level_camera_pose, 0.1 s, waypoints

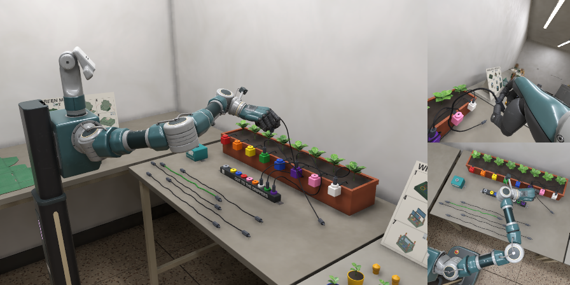R 205 518 1477, 58 82 -6, 62 -48 -61, 1, tips 20 35 105, 19 58 107, 6 45 62, -10 44 56, -22 42 51. Base. Camera 836, -1 35 94, 100 4 0
R551630619558582494562452439001t500500500i500500500m500500500r500500500l500500500 B500500500

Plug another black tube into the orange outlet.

R542645637566576501547460421000t502523484i505478484r499500499
